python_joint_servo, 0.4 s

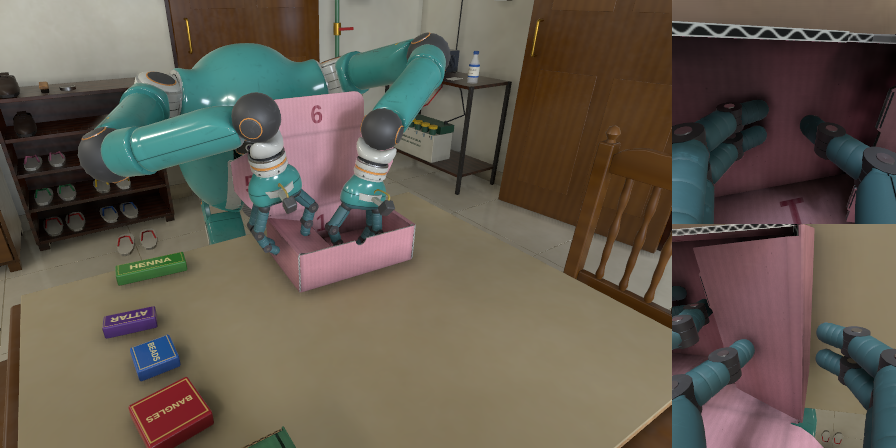R joints 105 50 -49 82 -86 102 -35, 562 -95 84, -13 21 -97, 2 -98 -22, 48, tips 0 -32 146, 12 33 146, -12 33 146. L joints 135 47 -106 82 -57 60 -37, 573 22 36, -3 -24 -97, 2 -97 24, 25, tips 0 21 145, 12 -20 146, -12 -21 147. Torso joints 318. Base. Camera 1234 -332 475, -80 39 -46, 44 90 0
right.servo_j([1.827, 0.866, -0.857, 1.439, -1.500, 1.775, -0.619])
right.gripper.move(0.048)
right.move_thumb(0.000, -0.032, 0.146)
right.move_index(0.012, 0.033, 0.146)
right.move_middle(-0.012, 0.033, 0.146)
left.servo_j([2.357, 0.819, -1.856, 1.433, -0.999, 1.050, -0.645])
left.gripper.move(0.025)
left.move_thumb(0.000, 0.021, 0.145)
left.move_index(0.012, -0.020, 0.146)
left.move_middle(-0.012, -0.021, 0.147)
torso.move(0.318)
base.move(0.000, 0.000, 0.000)

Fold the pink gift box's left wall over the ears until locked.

right.servo_j([1.939, 0.824, -1.023, 1.382, -1.504, 1.804, -0.588])
right.gripper.move(0.050)
right.move_thumb(0.000, -0.034, 0.146)
left.servo_j([2.335, 0.816, -1.854, 1.422, -0.993, 1.044, -0.664])
left.gripper.move(0.034)
left.move_index(0.012, -0.033, 0.150)
left.move_middle(-0.012, -0.027, 0.148)
torso.move(0.317)
